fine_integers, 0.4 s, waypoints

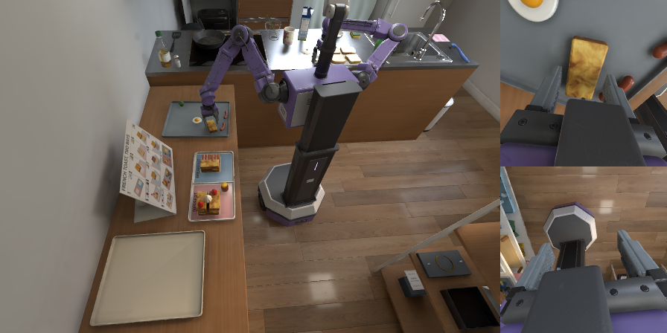R 379 -191 278, 0 0 -100, 0 -100 0, 94. L 228 542 45, 0 0 -100, 10 -99 0, 61. Base. Camera -865 604 1044, 57 -17 -80, -25 -97 2
37855,-19094,27822,-31415,-21,-12,9400,22834,54241,4533,-31354,-1631,-38,6142,0,0,0

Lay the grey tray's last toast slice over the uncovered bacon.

37854,-19090,27823,-31414,-24,-16,9400,22854,54279,3542,-31426,-1360,64,6142,0,-3,5
